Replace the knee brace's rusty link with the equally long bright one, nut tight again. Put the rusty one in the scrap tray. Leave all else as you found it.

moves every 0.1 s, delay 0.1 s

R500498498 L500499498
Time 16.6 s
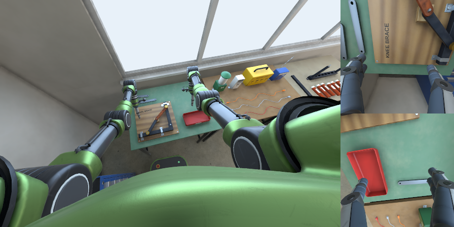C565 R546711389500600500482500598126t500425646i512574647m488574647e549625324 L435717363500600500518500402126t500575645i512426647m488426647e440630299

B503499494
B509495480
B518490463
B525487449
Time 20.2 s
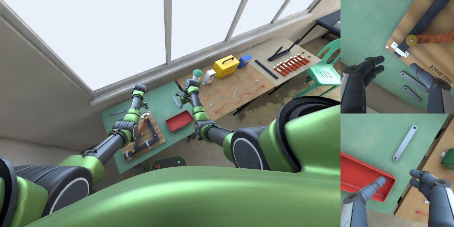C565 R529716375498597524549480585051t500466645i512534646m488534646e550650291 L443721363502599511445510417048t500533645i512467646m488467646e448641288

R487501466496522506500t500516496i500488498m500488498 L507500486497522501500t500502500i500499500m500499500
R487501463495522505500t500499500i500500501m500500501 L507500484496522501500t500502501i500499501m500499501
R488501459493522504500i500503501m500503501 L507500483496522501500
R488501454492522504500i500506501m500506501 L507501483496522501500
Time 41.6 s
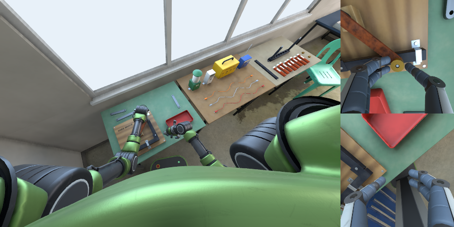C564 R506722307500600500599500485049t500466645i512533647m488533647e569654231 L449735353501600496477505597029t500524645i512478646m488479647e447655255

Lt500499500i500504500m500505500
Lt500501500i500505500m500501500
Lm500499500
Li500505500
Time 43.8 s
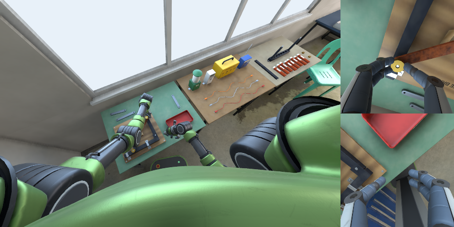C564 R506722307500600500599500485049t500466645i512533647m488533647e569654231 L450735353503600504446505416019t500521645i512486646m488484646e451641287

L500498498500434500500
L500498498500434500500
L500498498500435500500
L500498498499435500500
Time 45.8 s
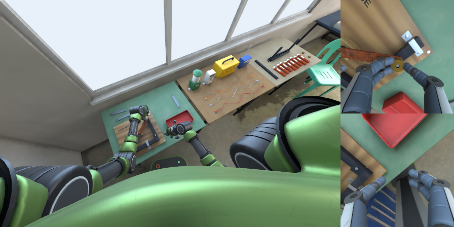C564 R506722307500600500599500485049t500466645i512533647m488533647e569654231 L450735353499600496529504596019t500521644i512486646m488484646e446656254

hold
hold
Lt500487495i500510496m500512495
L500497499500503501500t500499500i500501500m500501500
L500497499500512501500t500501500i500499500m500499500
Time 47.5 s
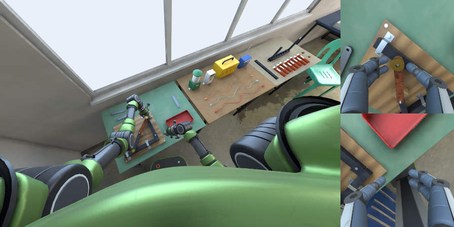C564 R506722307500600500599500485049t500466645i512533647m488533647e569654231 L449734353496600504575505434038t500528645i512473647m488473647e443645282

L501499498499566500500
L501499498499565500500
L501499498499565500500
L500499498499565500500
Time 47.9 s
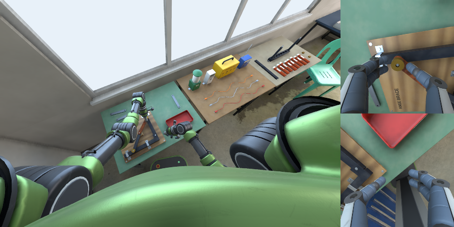C564 R506722307500600500599500485049t500466645i512533647m488533647e569654231 L449734352500600505506505400038t500528645i512473647m488473647e447640289

L500499499500566500500
L500499499500566500500
L500499499500566501500
L500500498500566501500
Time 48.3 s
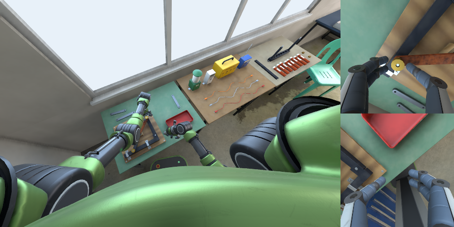C564 R506722307500600500599500485049t500466645i512533647m488533647e569654231 L449734353504600504433505426038t500528645i512473647m488473647e451643285

L500500498500566501500
L499500498500566501500
L500500498500566501500
L499500498500565500500
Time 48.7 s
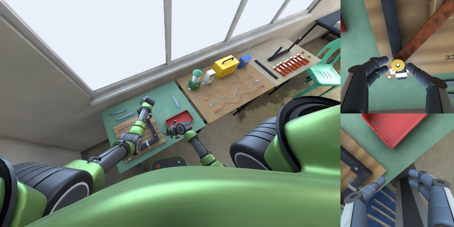C564 R506722307500600500599500485049t500466645i512533647m488533647e569654231 L449734353505600500400505496038t500528645i512473647m488473647e452649273

L500500498500565500500
L500500499501565500500
L500500499501565500500
L499499499501563500500
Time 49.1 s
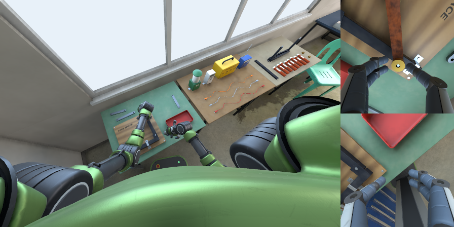C564 R506722307500600500599500485049t500466645i512533647m488533647e569654231 L450734353504600496427505568038t500528645i512473647m488473647e449654260

L499499499501560500500
L499499500502544500500
L499499501502525500500
hold
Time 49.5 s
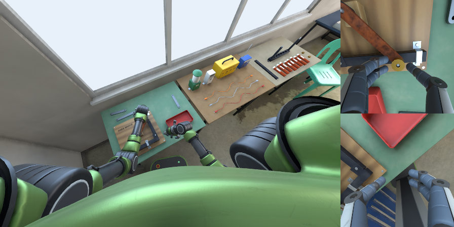C564 R506722307500600500599500485049t500466645i512533647m488533647e569654232 L450734353501600496475504597038t500528645i512473647m488473647e447655255

hold
hold
Lt500499500i500502500m500502500
Lt500496500i500505500m500505500
Li500505500
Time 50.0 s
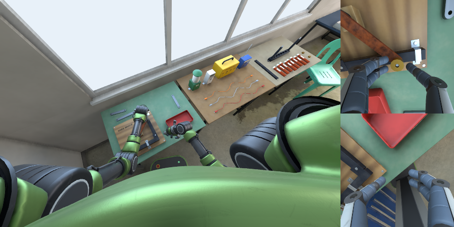C564 R506722307500600500599500485049t500466645i512533647m488533647e569654231 L449734353501600496477504597035t500527645i512475647m488475647e447656255

Lt500496500i500505500m500505500
Lt500496500i500505500m500505500
Lt500496500i500505500m500505500
Lt500499500i500505500m500505500
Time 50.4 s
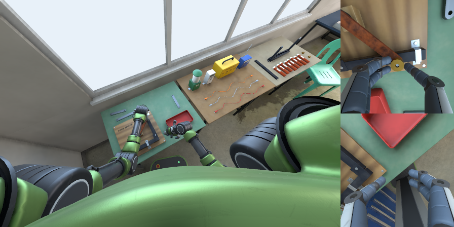C564 R506722307500600500599500485049t500466645i512533647m488533647e569654231 L449734353501600496477504597025t500523645i512480647m488481647e447655255

Lt500502500i500505500m500505500
Lt500502500i500501500m500505500
Lt500493498i500505498m500504498
Lt500482494i500513495m500512495
Lt500475490i500518492m500517492
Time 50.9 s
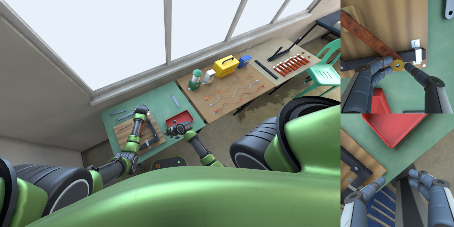C564 R506722307500600500599500485049t500466645i512533647m488533647e569654232 L449734353501600496477504597022t500523645i512483647m488484647e447656255

Lt500478491i500517493m500516493
L499499499500492500500i500518493m500517493
L499499498500481500500
L499500498500464500500t500479491i500519492
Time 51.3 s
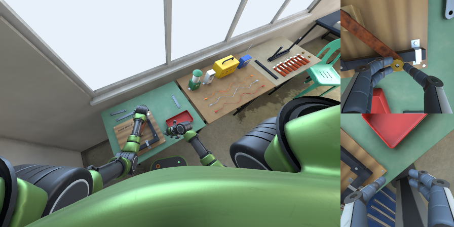C564 R506722307500600500599500485049t500466645i512533647m488533647e569654231 L449734353501600496473504596019t500520644i512483646m488485646e447655255

L499500498499450500500t500477490i500520492m500519492
L499500498499440501500t500476489i500521491
L499500498500435501500
L500500498500434501500
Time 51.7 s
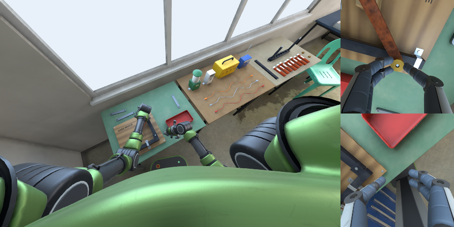C564 R506722307500600500599500485049t500466645i512533647m488533647e569654231 L449734353504600496424506564019t500520644i512484646m488485646e450653262

L500500497500434501500
L500500497499434501500
L500500498499434501500
L500500498499434501500
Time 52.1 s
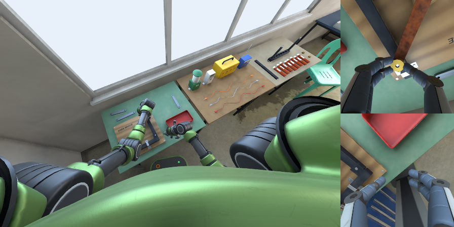C564 R506722307500600500599500485049t500466645i512533647m488533647e569654231 L449734353505600501401505490019t500520644i512483646m488485646e452648275

L500499498499434500500
L500499498499434500500
L501499498499434500500
L501499498499434500500
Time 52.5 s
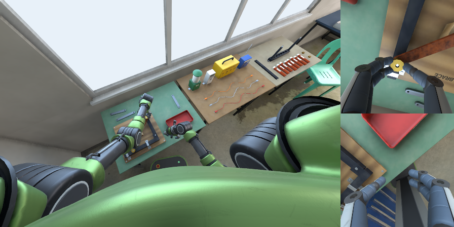C564 R506722307500600500599500485049t500466645i512533647m488533647e569654231 L449734353503600504437505422019t500520644i512483646m488485646e451641287

L501499498500434500500
L501499498500434500500
L501499499500434500500
L501499499499435500500
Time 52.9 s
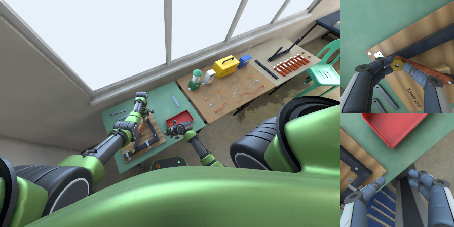C564 R506722307500600500599500485049t500466645i512533647m488533647e569654231 L449734352499600505512505401019t500520644i512483646m488485646e446640289

L501500499500435500500
L500500499500434500500
L500499499500434499500
L500499499500434499500
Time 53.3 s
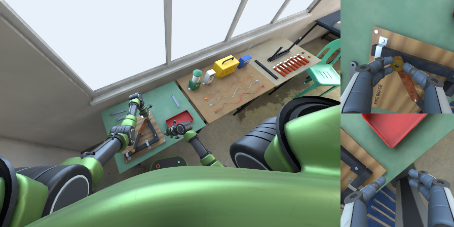C564 R506722307500600500599500485049t500466645i512533647m488533647e569654231 L449734353496600502579505439019t500520644i512483646m488485646e443645281

L500500500500434500500
L500499499500434500500
L500499499501434500500
L500498499501434500500
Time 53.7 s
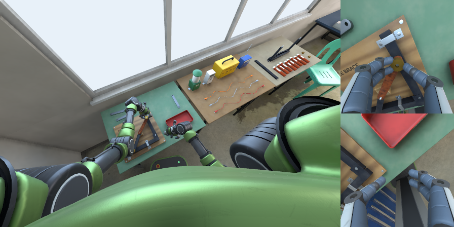C564 R506722307500600500599500485049t500466645i512533647m488533647e569654231 L449734353495600498599505513019t500520644i512483646m488485646e443652268

L499498499501434501500
L499498499501436501500
L499497499501438501500
L499497499502450500500
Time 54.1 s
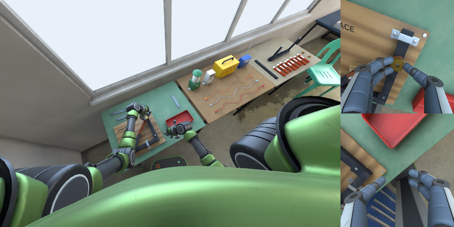C564 R506722307500600500599500485049t500466645i512533647m488533647e569654231 L449734352497600495560506580019t500520644i512484646m488486646e445655257

L499497500502470500500
hold
hold
L499497499
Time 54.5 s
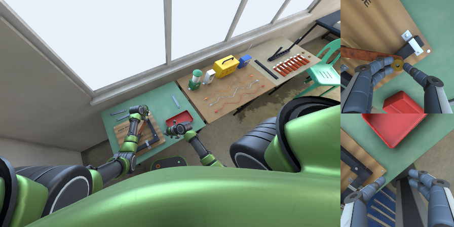C564 R506722307500600500599500485049t500466645i512533647m488533647e569654231 L450734352500600496529504596019t500520644i512484646m488486646e446655254

hold
L499498499500500501500t500487495i500511496m500509496
Lt500499500i500501500m500501500
L499498499500506501500t500501500i500499500m500499500
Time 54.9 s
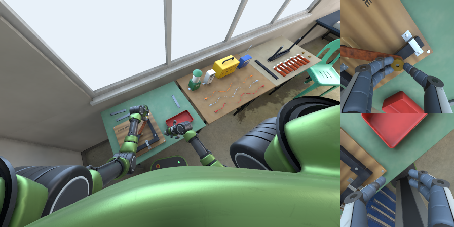C564 R506722307500600500599500485049t500466645i512533647m488533647e569654231 L449734352499600496529505596020t500521644i512483647m488485646e446656254

L500499499500517500500t500502500i500497500m500497500
L499499499500532500500t500503500i500496500m500496500
L500499499500547500500t500506500i500491500m500490500
L500499499500558500500t500508500m500490500
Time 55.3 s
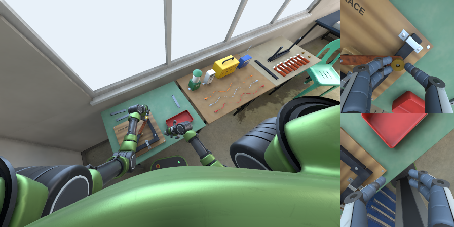C564 R506722307500600500599500485049t500466645i512533647m488533647e569654232 L449734353497600496557505582029t500525645i512479647m488480646e445655257

L500499500500564499500t500504501m500493500
L501499500500566499500t500500501i500498500
L501498500500566499500
L501498499500566499500
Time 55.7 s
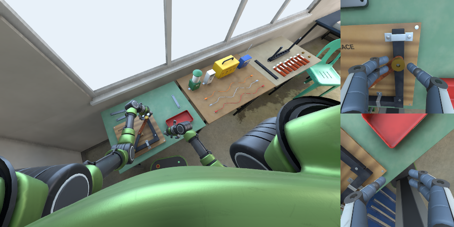C564 R506722307500600500599500485049t500466645i512533647m488533647e569654231 L449734352495600499598506518038t500529646i512473647m488474646e443652268

L500498499500566499500
L500499499500566499500
L501499499499566499500
L501499499499566499500
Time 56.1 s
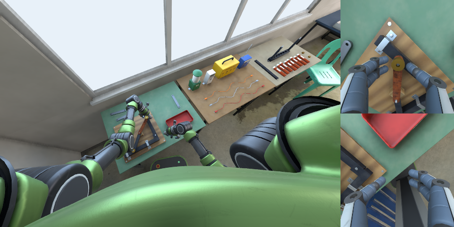C564 R506722307500600500599500485049t500466645i512533647m488533647e569654231 L449734353496600503581505442038t500528646i512473647m488474646e443645281

L501498499499565500500
L501498498499565500500
L501498498500565500500
L501499499500566500500
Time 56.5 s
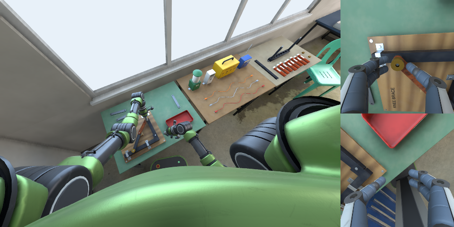C564 R506722307500600500599500485049t500466645i512533647m488533647e569654231 L449734352499600505516505401038t500528646i512473647m488474646e446640289

L500499499500566500500
L500499499499566500500
L500499498499566500500
L500500498500566500500
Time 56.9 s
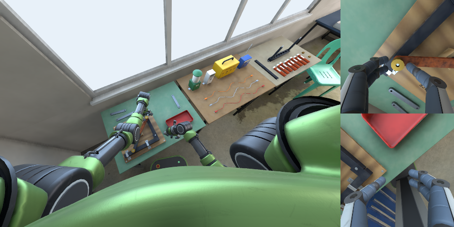C564 R506722307500600500599500485049t500466645i512533647m488533647e569654231 L449734353503600503441505420038t500528646i512473647m488474646e451642286

L499500498500565500500
L499500498500565501500
L500500498500566501500
L500500499501566500500
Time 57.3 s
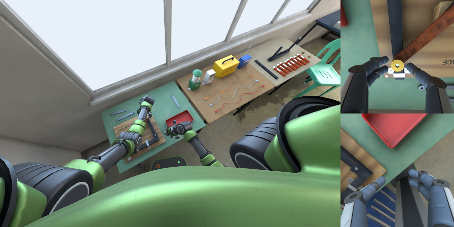C564 R506722307500600500599500485049t500466645i512533647m488533647e569654231 L449734353505600500401505486038t500528646i512473647m488474646e452648274

L500500499501566500500
L499500499501566500500
L499500498501565500500
L499500499501564500500
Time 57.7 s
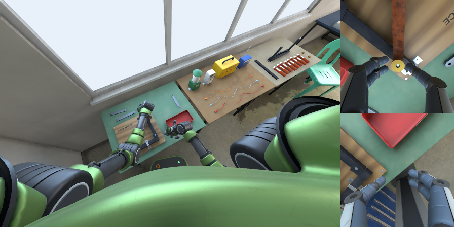C564 R506722307500600500599500485049t500466645i512533647m488533647e569654231 L449734353504600496421506561038t500528646i512473647m488474646e450654262

L499500499501562500500
L499499500502553500500
L499499500502534500500
hold
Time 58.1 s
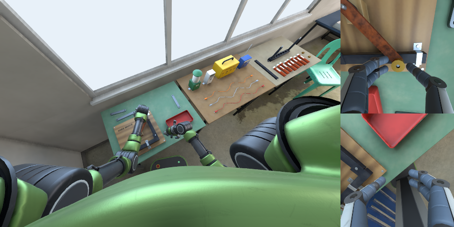C564 R506722307500600500599500485049t500466645i512533647m488533647e569654232 L449734353501600495473505596038t500528646i512473647m488474646e447655255

hold
L500499499500501500500
hold
hold
Lt500494500i500505500m500505500
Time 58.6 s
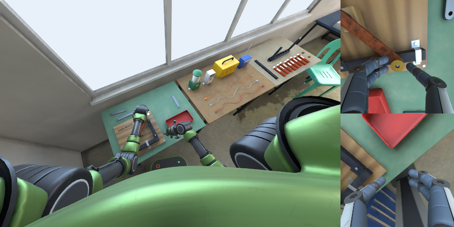C564 R506722307500600500599500485049t500466645i512533647m488533647e569654231 L449734353501600496477505597038t500528646i512473647m488474646e447656254

hold
Lt500494500i500505500
Lt500494500i500506500m500505500
Lt500499500i500505500m500505500
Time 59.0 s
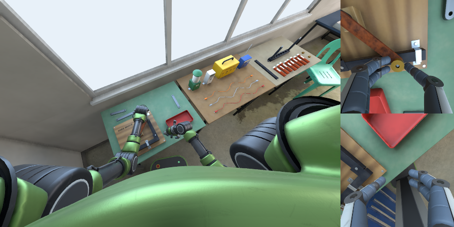C564 R506722307500600500599500485049t500466645i512533647m488533647e569654231 L449734353501600496477505597027t500522646i512479647m488479646e447656255

L500500499i500506500
Li500506500m500505500
Li500506500m500499500
Lt500496499i500502499m500502500
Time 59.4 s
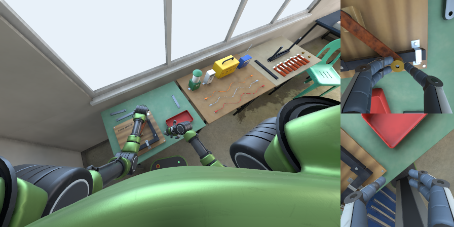C564 R506722307500600500599500485049t500466645i512533647m488533647e569654231 L449734353501600496477505597023t500523646i512484647m488482647e447655255

Lt500485495i500509496m500509497
Lt500478491i500514494m500515495
hold
L500499499500496500500i500515494m500514494
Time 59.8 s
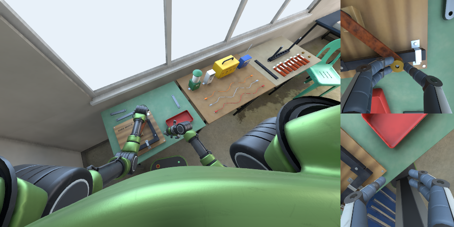C564 R506722307500600500599500485049t500466645i512533647m488533647e569654231 L449734353501600495477505597019t500520645i512485646m488483646e447655255

L501499498500486500500m500515494
L501499498500472500500
L501499498500455500500t500478491i500517493m500517494
L501499498500443500500t500475489i500519492m500518493
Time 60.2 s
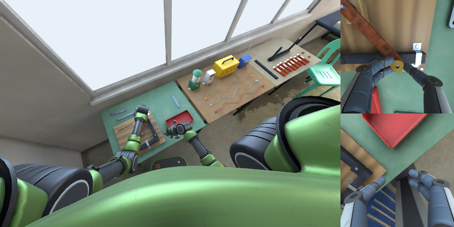C564 R506722307500600500599500485049t500466645i512533647m488533647e569654231 L449734353503600495451505587018t500520645i512485646m488484646e448655257

L501498499500436501500t500474488i500519491m500519492
L501498499500434501500
L501498499500434501500
L501498499500433501500
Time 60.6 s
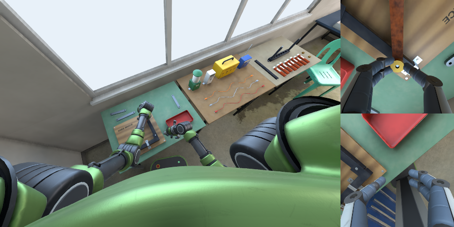C564 R506722307500600500599500485049t500466645i512533647m488533647e569654231 L450734352505600499404506528018t500520645i512486646m488484646e451652267

L501498499499433501500
L500498499499433501500
L500498499499434501500
L500498499499434501500
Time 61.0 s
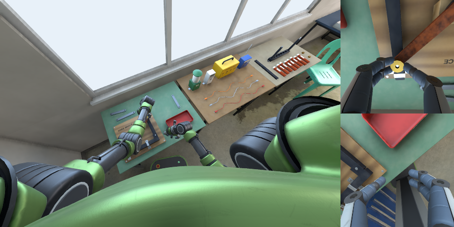C564 R506722307500600500599500485049t500466645i512533647m488533647e569654231 L450734353504600503413505451018t500520645i512486646m488484646e452646280

L500498499499434500500
L500498499499433500500
L500498499499433500500
L500498499499434500500
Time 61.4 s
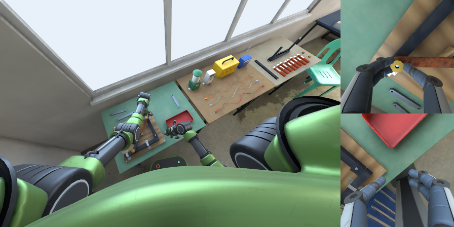C564 R506722307500600500599500485049t500466645i512533647m488533647e569654231 L449734353501600505474505404018t500520645i512486646m488484646e449640289

L500498499499434500500
L500498499500434499500
L500498499500434499500
L500498499500434499500
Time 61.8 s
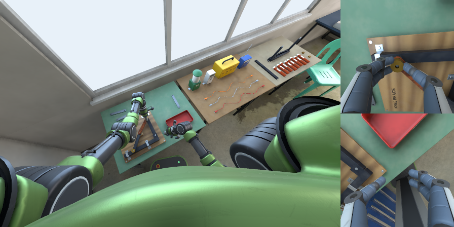C564 R506722307500600500599500485049t500466645i512533647m488533647e569654231 L449734352497600504551505414018t500520645i512486646m488484646e444642287

L500498499500434499500
L500498499500434500500
L500498499500434500500
L500499498500434500500
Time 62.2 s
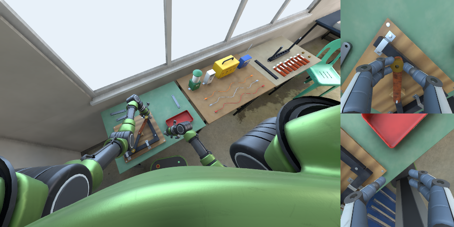C564 R506722307500600500599500485049t500466645i512533647m488533647e569654231 L449734353495600500597505476018t500519645i512485646m488484646e442648276

L500499498500434500500
L500498498501434500500
L500498498501434500500
L500498498501435500500
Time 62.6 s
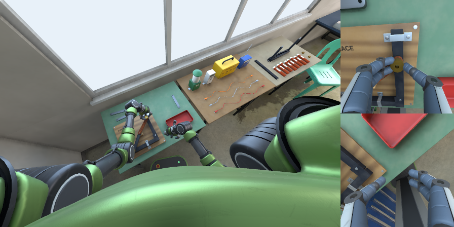C564 R506722307500600500599500485049t500466645i512533647m488533647e569654231 L449734353496600496585505553018t500520645i512486646m488484646e444653262

L500498499501437500500
L500498499501444501500
L501498499501462501500
hold
